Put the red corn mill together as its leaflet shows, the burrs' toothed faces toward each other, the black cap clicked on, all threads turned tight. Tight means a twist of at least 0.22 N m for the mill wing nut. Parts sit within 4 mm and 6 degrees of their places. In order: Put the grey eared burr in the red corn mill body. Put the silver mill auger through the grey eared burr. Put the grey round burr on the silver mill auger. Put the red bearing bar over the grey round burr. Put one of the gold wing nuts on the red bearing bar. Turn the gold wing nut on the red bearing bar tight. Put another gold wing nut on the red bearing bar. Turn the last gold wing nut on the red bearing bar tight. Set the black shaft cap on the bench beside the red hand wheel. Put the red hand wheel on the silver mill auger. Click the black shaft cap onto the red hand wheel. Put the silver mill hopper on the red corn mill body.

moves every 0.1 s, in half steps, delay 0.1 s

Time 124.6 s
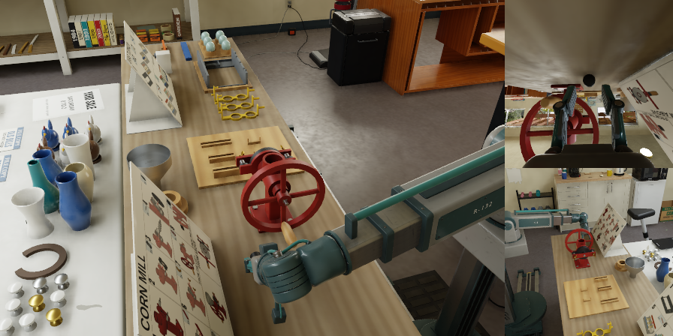C535 R505681420482564575403501476044e538641388

R494526528
R493528530
R492528529
R493524526
R495516518
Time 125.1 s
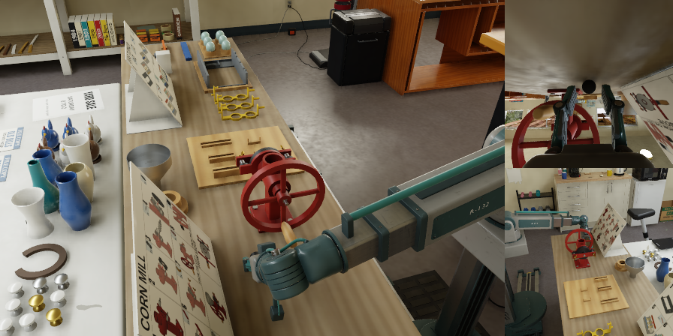C535 R503685425481564574403500475044e537645392

hold
hold
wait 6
R500500500501500502460
R500500500501500502460
R500500500500500500460
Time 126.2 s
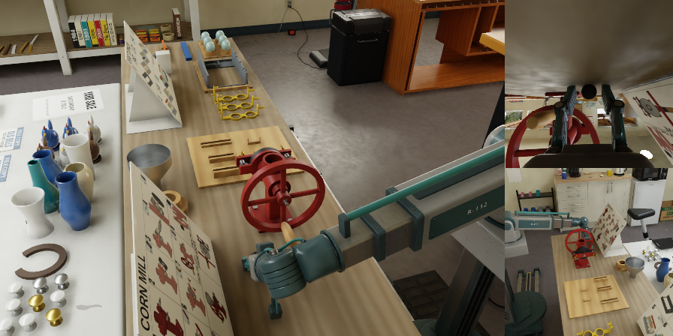C535 R503687427481564574403500475044e537646394

R500500500500500500460
R500500500500500500467
hold
hold
hold
